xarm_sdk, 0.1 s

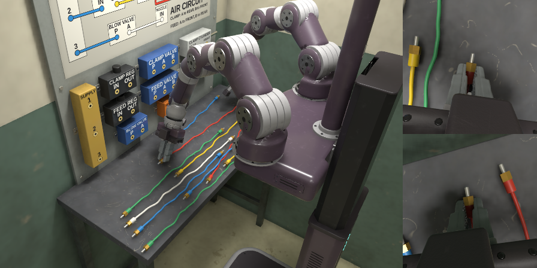R 437 -456 847, -2 -42 -91, -100 6 -1, 13. L 459 99 847, 0 42 -91, 100 0 0, 13. Base. Camera -219 857 1693, 45 -67 -59, -81 -58 3
right.set_servo_cartesian([437.3, -456.4, 846.9, -179.6, -25.1, -93.4])
right.set_gripper_position(118)
left.set_servo_cartesian([459.4, 99.3, 847.1, -179.8, -25.1, 90.0])
left.set_gripper_position(118)
base.move(0.0, 0.0, 0.0)

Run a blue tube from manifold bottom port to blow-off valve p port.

right.set_servo_cartesian([438.2, -443.4, 874.6, -179.7, -25.0, -92.9])
right.set_gripper_position(0)
left.set_servo_cartesian([458.0, 112.1, 875.3, -179.6, -25.2, 90.0])
left.set_gripper_position(0)
